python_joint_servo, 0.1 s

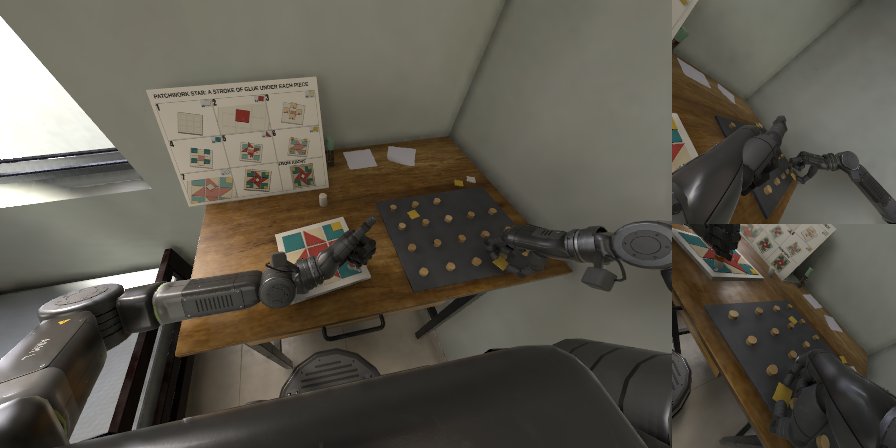R joints 111 124 -115 127 94 -57 -25, 241 -433 1007, -2 4 -100, 90 44 1, 11, tips 18 28 107, 18 64 109, 6 43 65, -10 41 58, -21 40 53. L joints 51 30 -92 116 85 14 50, 262 -152 1089, -46 -89 5, -88 45 -13, 0, tips 54 -100 78, 23 -47 56, 6 -37 54, -12 -35 50, -28 -38 61. Torso joints 390. Base. Head -10 52. Camera 63 -16 1475, 61 -11 -79, -17 -98 0
right.servo_j([1.934, 2.169, -2.011, 2.208, 1.632, -0.999, -0.444])
right.gripper.move(0.011)
right.move_thumb(0.018, 0.028, 0.107)
right.move_index(0.018, 0.064, 0.109)
right.move_middle(0.006, 0.043, 0.065)
right.move_ring(-0.010, 0.041, 0.058)
right.move_little(-0.021, 0.040, 0.053)
left.servo_j([0.885, 0.520, -1.610, 2.024, 1.490, 0.240, 0.870])
left.gripper.move(0.000)
left.move_thumb(0.054, -0.100, 0.078)
left.move_index(0.023, -0.047, 0.056)
left.move_middle(0.006, -0.037, 0.054)
left.move_ring(-0.012, -0.035, 0.050)
left.move_little(-0.028, -0.038, 0.061)
torso.move(0.390)
base.move(0.000, 0.000, 0.000)
head.move(-0.176, 0.908)

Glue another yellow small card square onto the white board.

right.gripper.move(0.000)
right.move_thumb(0.018, 0.031, 0.105)
right.move_index(0.019, 0.059, 0.106)
right.move_middle(0.006, 0.044, 0.064)
right.move_ring(-0.010, 0.042, 0.058)
right.move_little(-0.021, 0.041, 0.053)
left.servo_j([0.884, 0.521, -1.611, 2.024, 1.490, 0.241, 0.871])
left.move_index(0.023, -0.049, 0.055)
left.move_middle(0.005, -0.041, 0.054)
left.move_ring(-0.013, -0.037, 0.047)
left.move_little(-0.029, -0.040, 0.060)
head.move(-0.174, 0.905)
